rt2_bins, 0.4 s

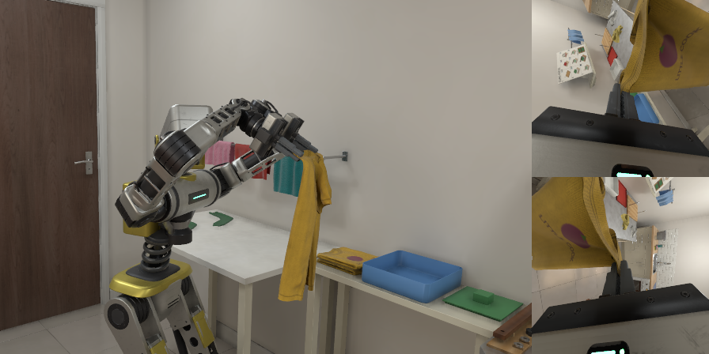R 449 -67 511, 86 0 -50, 50 1 86, 4. L 449 63 511, 86 0 -50, -50 0 -86, 3. Base. Camera 864 -1243 649, -39 91 -16, 92 40 4

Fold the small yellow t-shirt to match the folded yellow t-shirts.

0 128 128 128 128 128 128 252 128 128 128 128 128 128 255 138 128 128
